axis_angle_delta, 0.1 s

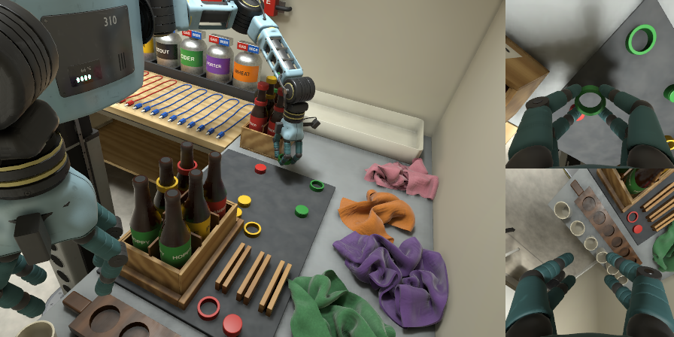R 429 -350 311, 0 0 -100, 64 77 0, 43, tips 19 -29 131, 19 30 131, -19 30 131, -19 -29 131. L 455 339 78, 0 0 -100, 68 -73 0, 22, tips 19 20 130, 19 -19 130, -19 -19 130, -19 20 130. Base. Camera 651 -456 608, -28 76 -59, 90 42 11

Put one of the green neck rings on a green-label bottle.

right position: 0.0 0.0 0.0; gripper: 4.3; index: 0.0 0.0 0.0; middle: 0.0 -0.1 0.0; ring: 0.0 -0.1 0.0
left position: -0.2 -0.7 7.6; rotation: 0.04 0.99 -0.12 0.4; gripper: 0.7; thumb: 0.0 -0.8 -0.3; index: 0.0 1.4 -0.5; middle: 0.0 1.5 -0.5; ring: 0.0 -1.5 -0.6
base: 0.0 0.0 0.0
